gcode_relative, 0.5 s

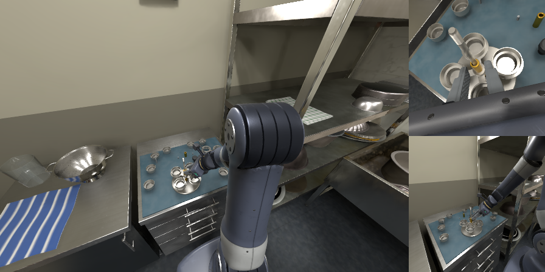R 459 30 116, 50 50 -71, 70 -71 0, 27. Base. Camera 20 121 671, 73 -30 -61, -38 -93 0

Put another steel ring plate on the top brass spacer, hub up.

G91 G1 X50.1 Y-85.4 Z12.8 A0.2 B0.2 C-7.0 S34.1
